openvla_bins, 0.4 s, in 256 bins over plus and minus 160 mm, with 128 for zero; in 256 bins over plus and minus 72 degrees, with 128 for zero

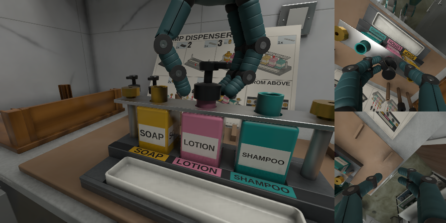R 310 -89 219, 0 95 31, 94 -11 33, 33, tips 0 -26 145, 12 24 146, -12 24 147. L 48 -34 186, 0 95 30, -99 3 -10, 37, tips 0 28 145, 12 -26 146, -12 -26 147. Base. Head 4 17. Camera 166, 0 -95 -30

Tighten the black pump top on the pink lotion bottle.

128 128 128 128 128 128 67 128 128 128 128 128 128 128 128 128 128 128 129 128 128 128 60 128 125 128 128 131 128 128 131 128 128 128 128 128 128
